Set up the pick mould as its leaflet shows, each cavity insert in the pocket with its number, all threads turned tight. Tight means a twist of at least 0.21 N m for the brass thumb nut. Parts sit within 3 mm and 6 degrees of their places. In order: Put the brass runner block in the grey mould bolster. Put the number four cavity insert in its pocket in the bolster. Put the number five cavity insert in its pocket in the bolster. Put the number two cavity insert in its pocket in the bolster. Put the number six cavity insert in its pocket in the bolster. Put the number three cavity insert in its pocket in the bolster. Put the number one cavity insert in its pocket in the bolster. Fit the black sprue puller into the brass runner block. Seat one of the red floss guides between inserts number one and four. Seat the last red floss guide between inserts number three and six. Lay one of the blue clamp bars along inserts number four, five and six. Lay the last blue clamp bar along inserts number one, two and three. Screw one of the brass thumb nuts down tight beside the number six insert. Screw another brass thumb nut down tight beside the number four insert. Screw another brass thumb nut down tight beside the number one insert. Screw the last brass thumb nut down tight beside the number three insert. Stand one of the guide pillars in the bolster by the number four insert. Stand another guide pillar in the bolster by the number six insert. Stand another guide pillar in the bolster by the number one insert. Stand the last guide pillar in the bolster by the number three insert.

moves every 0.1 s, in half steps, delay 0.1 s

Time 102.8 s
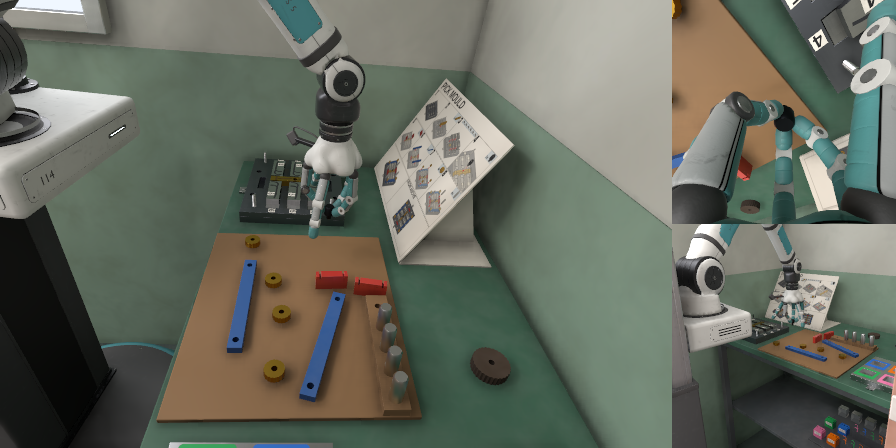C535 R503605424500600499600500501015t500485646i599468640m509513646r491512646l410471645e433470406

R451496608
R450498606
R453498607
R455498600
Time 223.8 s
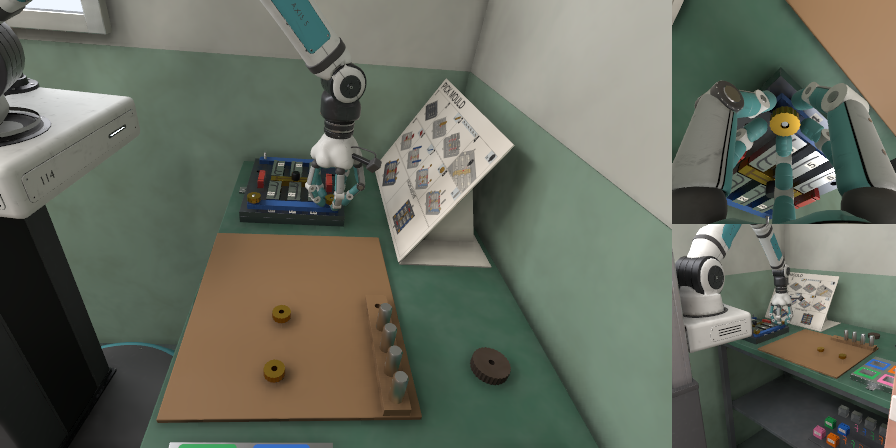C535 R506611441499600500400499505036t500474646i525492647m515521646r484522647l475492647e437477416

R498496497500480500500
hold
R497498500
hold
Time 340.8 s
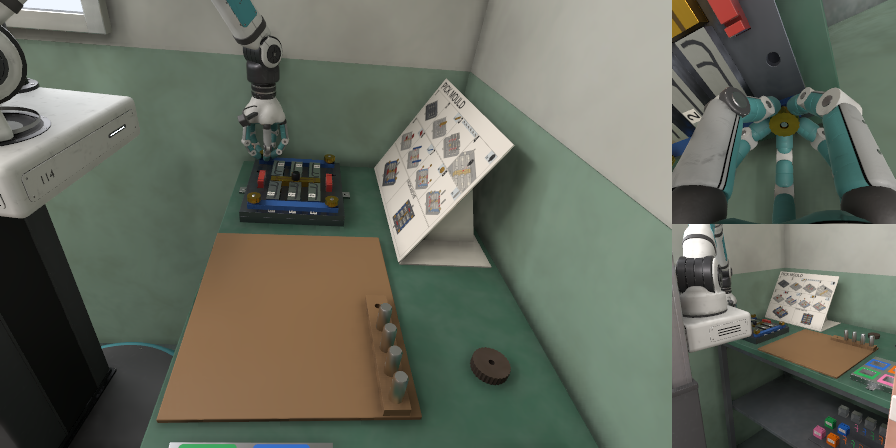C535 R461612495500600500483500599024t500481646i519493645m512516645r489517646l481494645e416474441

R499496498500604500500
R499496498500604500500i483508489l516506490
R499496498500604500500
R499496498500606500500
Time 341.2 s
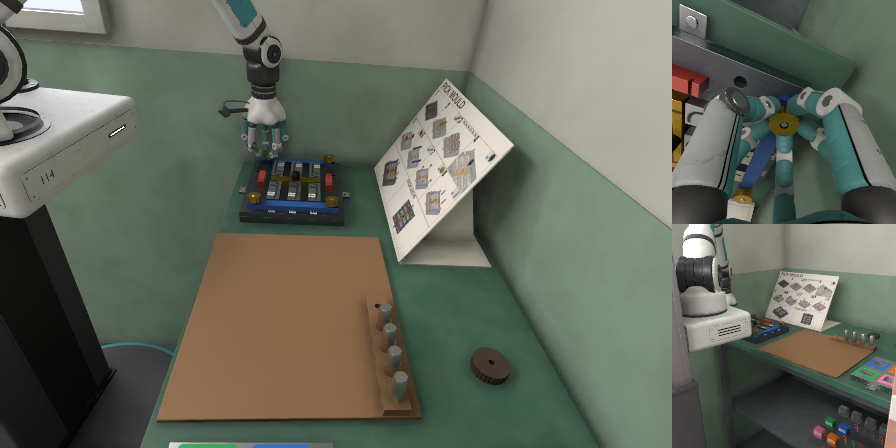C535 R461612495500600500557500582024t500481646i519493645m512516645r489517645l481494645e416474442

R499496498500606500500
R499496498500600500500
R499496498500584500500
R499496498500562500500
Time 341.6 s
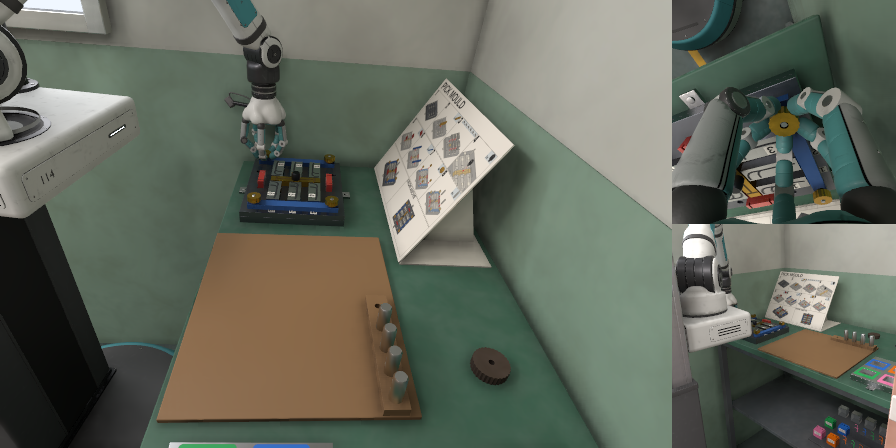C535 R461612495500600500598501520024t500481646i519493645m512516645r489517645l481494645e416474442

R499496498500534500500
hold
hold
Rt500512494i485508491m492487492r508484491l515505492
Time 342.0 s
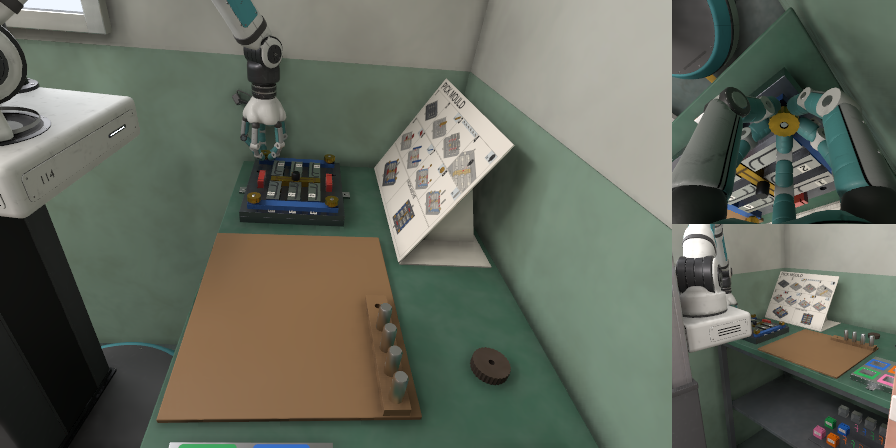C535 R461612495499600500600501499024t500481646i519493645m512516645r489517645l481494645e416475442

R499496498502496499500t500506497i493504496m496494496r504493496l507502496
R499496498502492499500t500499500i500499500m500500501r501500500l500501500
R498496497500486500500m501500500r500501500l499500500
R498496497500466500500i501500500m501500500
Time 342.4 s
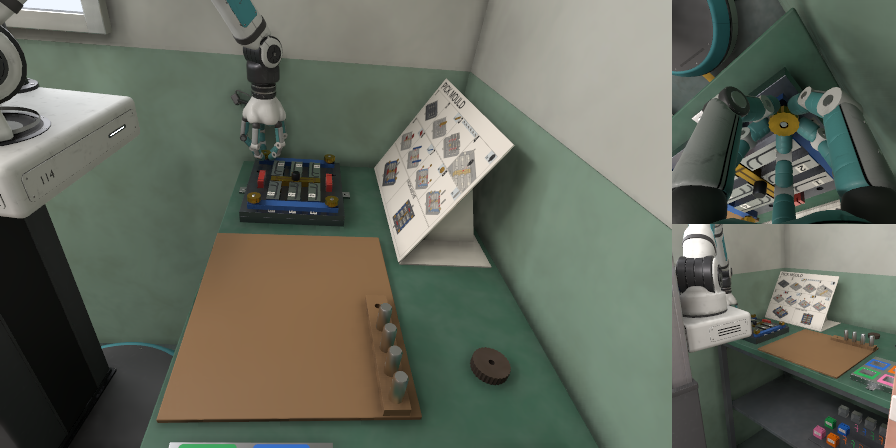C535 R461612495500600500600500503026t500479646i520493646m512518646r488517646l480493646e416474441

R499498498500442500500t500500499m501500499r500501499l500500499
R499498498500420500500t500498499i501500499m501501499r499501499l499500499
R498498497500404500500t500497499i502499499m502502499r498503499l497500499
R498498497500398500500r498502500
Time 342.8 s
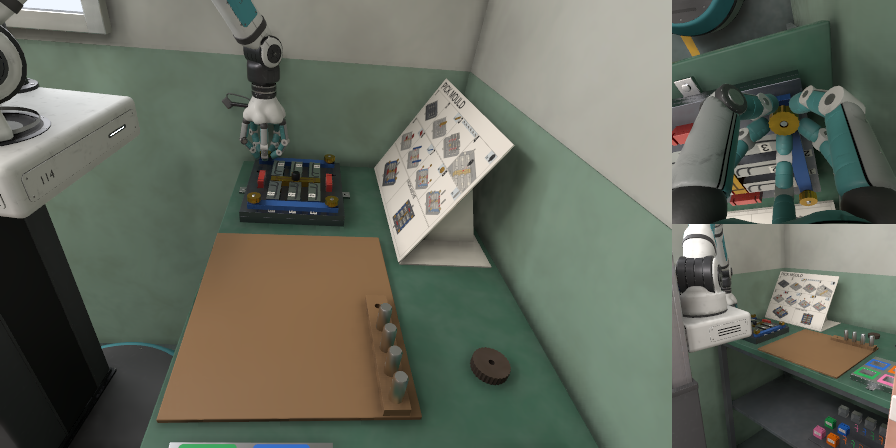C535 R461612495500600500587500549029t500477646i521493646m513518645r487519645l479493645e416474441

R499498498500396500500t500499500m500501500r499501500l499500500
R497498500500396500500t500499501i502499501m500501501r499501501l499499501
R497498500500396500500t500498501m501501501
R499498498502396499500i502500501m501501501r499501501l499499501
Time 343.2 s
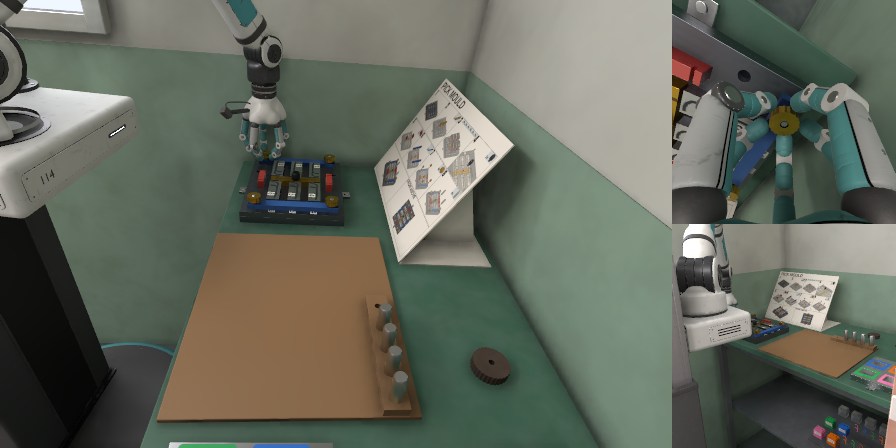C535 R461612495499600500527500596034t500475646i523492646m514520645r485520646l477492645e416474441

R499498498502396499500m501501501l499500501
R498496497500396500500l499500501
R499498498500394500500
R499498498500394500500
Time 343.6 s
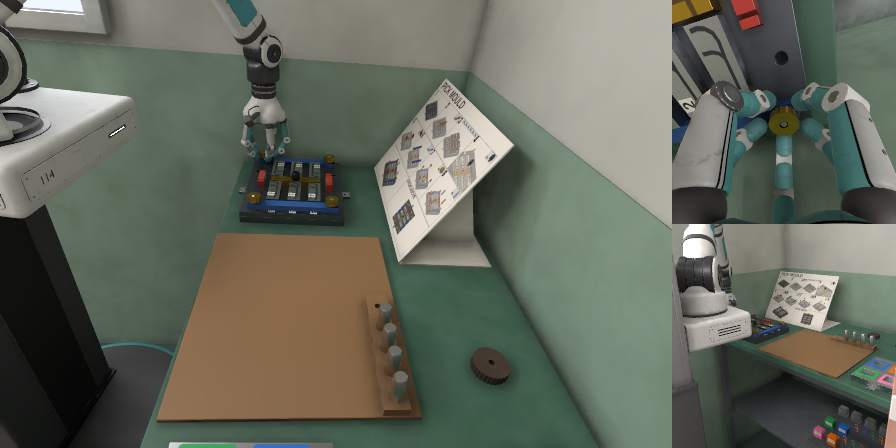C535 R461611495500600500451500587036t500474646i525492646m515521646r485521646l475492646e416474441

R499498498500396500500
R497498500500396500500
R497498500502396499500
R498498497502396499500
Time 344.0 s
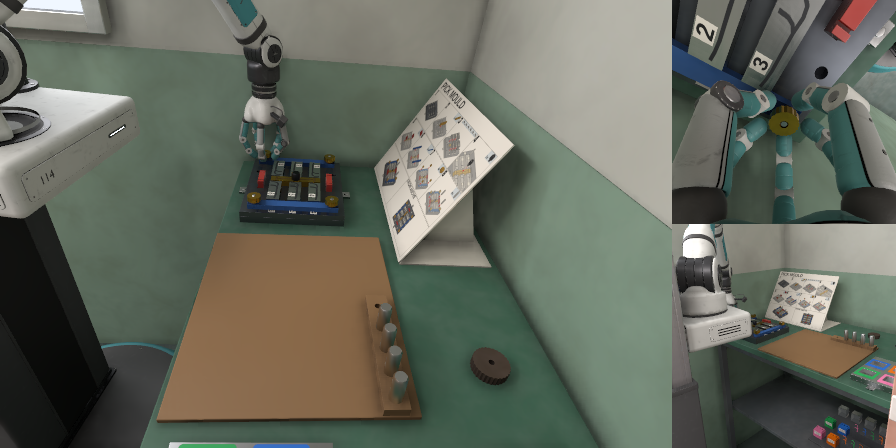C535 R461612495500600500404500527036t500474646i525492646m515521646r485521646l475492647e416474442

R498496497500396500500
R499498498500402500500
R499498498500416500500
R499498498500436500500
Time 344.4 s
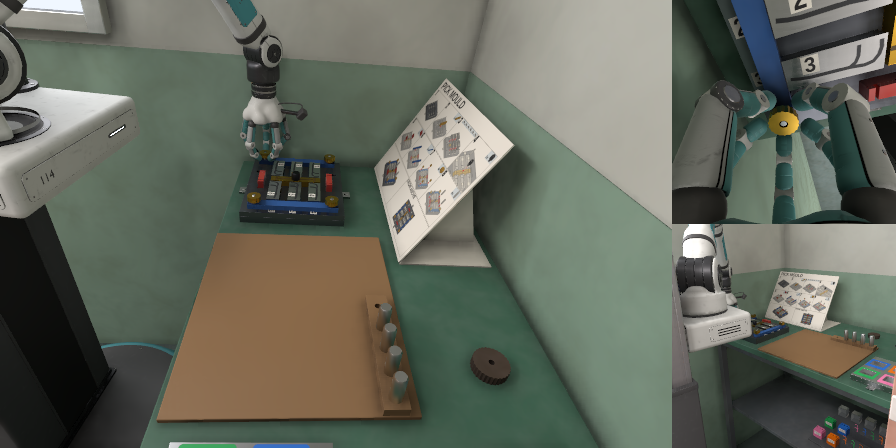C535 R461612495500600500411500454036t500474646i525492646m515521646r485521646l475492647e416474441

R499498498500466500500
hold
hold
hold
R497498500502504499500t500504500i497501500m498497500r502497500l504501500
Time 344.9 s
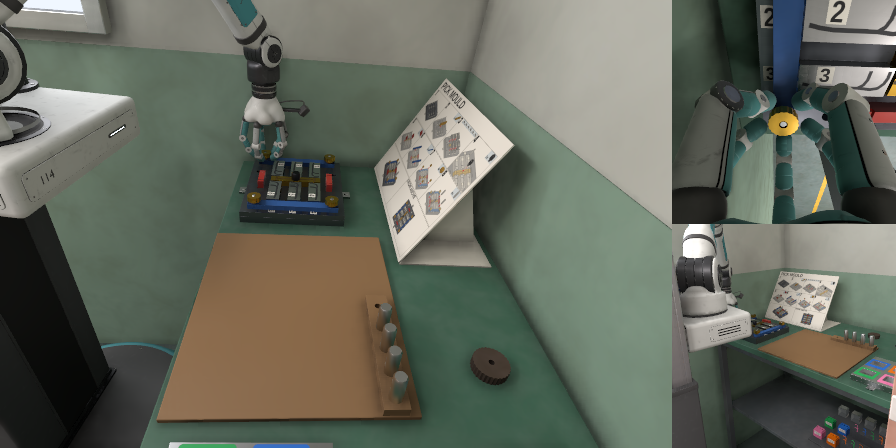C535 R461612495500600500423499436036t500474646i525492646m515521646r485521646l475492647e416474442

R497498500502508499500i496501500m498496500
R498496497500516500500t500504500m497496500r502497500l505502500
R498496497500534500500t500504500i496501500m497496500r502496500l504501500
R499498498500556500500t500502499i497501498m498497498r502497498l504502498
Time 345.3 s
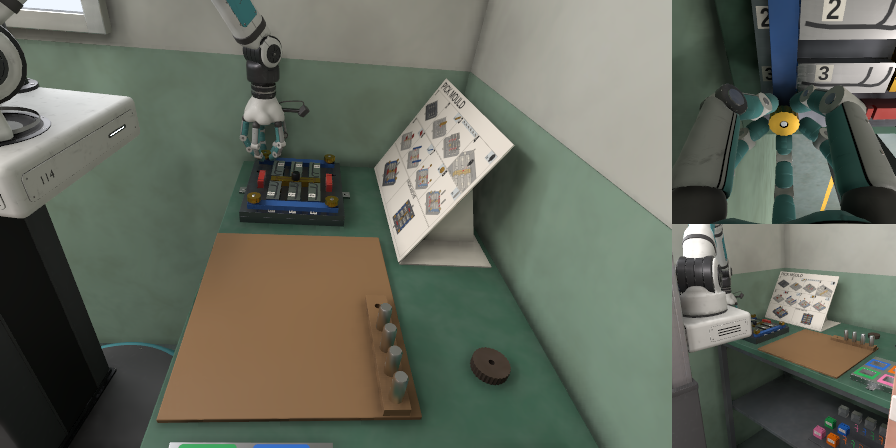C535 R461612495500600500419500441029t500477646i522493646m513518646r487519646l478493647e416474441

R499498498500580500500t500508496i489504494m493491494r507491494l512504493
R499498498500596500500t500511494i485505491m490487491r509487491l516505490
R499498498500602500500t500512493i483506490m489486490r510485490l518505489
R499496498500604500500t500515492i480507488m487483487r512482488l521506487
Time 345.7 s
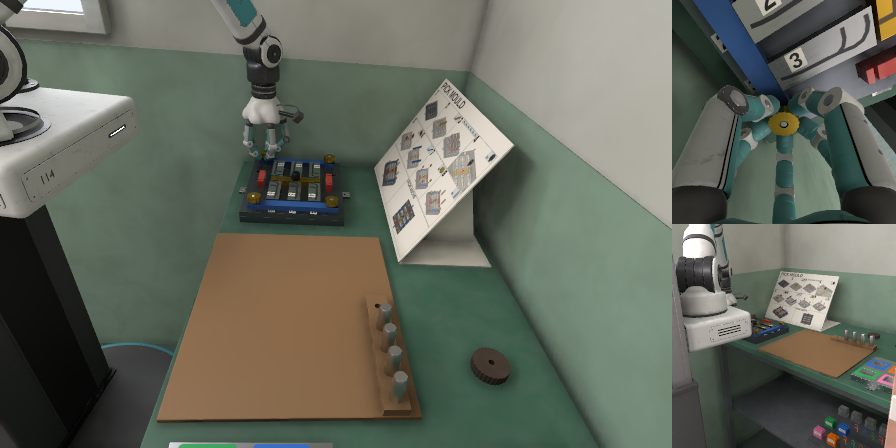C535 R461612495500600500400500493025t500480646i519494645m512516646r489517645l481494646e416474441

R499496498500604500500t500517490i477507485m485480484r513479485l524507484
R499496498500604500500
R499496498500606500500
R499494498500606500500
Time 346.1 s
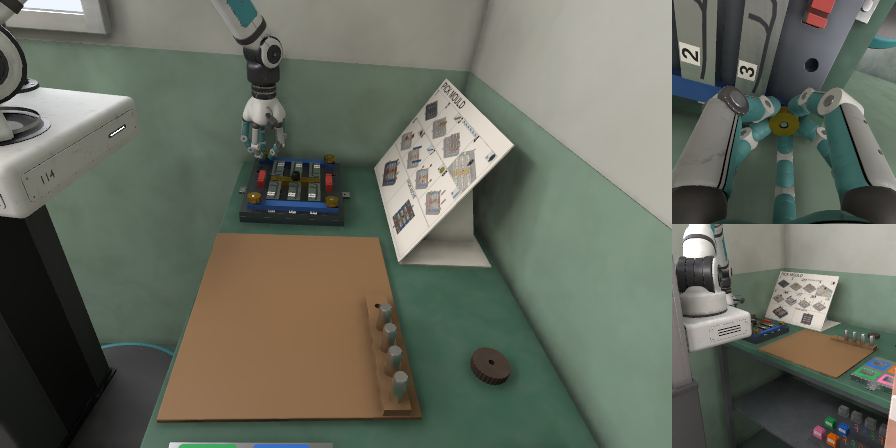C535 R461612495500600500424500565023t500480645i519494645m512516645r489517645l481494645e416474442

R498494497500604500500
R498496497500604500500
R499494498500604500500
R499494498500604500500
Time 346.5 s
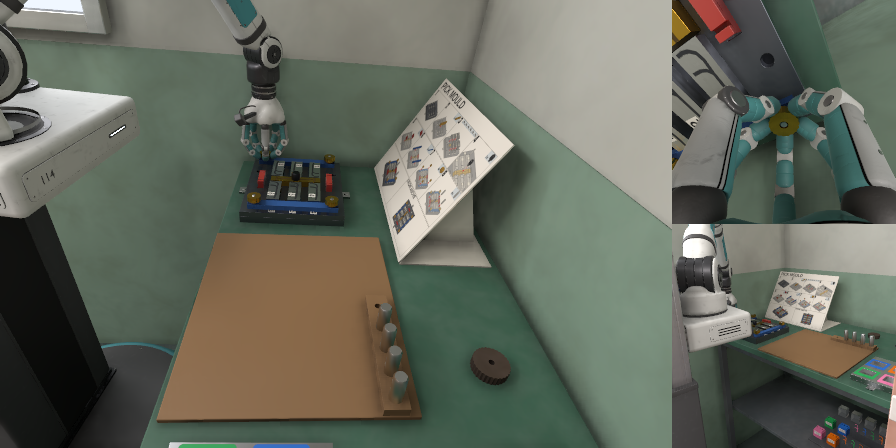C535 R461612495500600500493500600023t500480645i519494645m512516645r489517645l481494645e416474441

R498494497500604500500
R498494497500604500500
R498494497500604500500
R498494497500604500500
